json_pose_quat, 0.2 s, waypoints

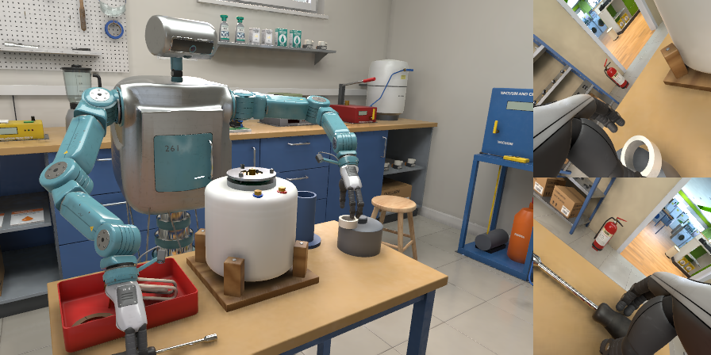R 681 -292 722, 0 0 -100, 99 -13 0, 46, tips 15 17 124, 21 77 125, 4 80 125. L 505 406 847, 0 0 -100, -94 34 0, 78, tips 15 -1 125, 21 -93 126, 4 -94 125. Base. Camera 1330 -410 1243, -82 51 -26, 52 85 3
{"right": {"position": [0.681, -0.292, 0.722], "rotation": [0.000, 0.752, 0.659, -0.001], "gripper": 0.046, "thumb": [0.015, 0.017, 0.124], "index": [0.021, 0.077, 0.125], "middle": [0.004, 0.080, 0.125]}, "left": {"position": [0.505, 0.406, 0.847], "rotation": [0.002, -0.572, 0.820, 0.000], "gripper": 0.078, "thumb": [0.015, -0.001, 0.125], "index": [0.021, -0.093, 0.126], "middle": [0.004, -0.094, 0.125]}, "base": [0.000, 0.000, 0.000]}

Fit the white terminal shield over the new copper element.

{"right": {"gripper": 0.045, "index": [0.021, 0.077, 0.126], "middle": [0.004, 0.077, 0.125]}, "left": {"thumb": [0.015, -0.001, 0.124], "index": [0.021, -0.094, 0.126]}}
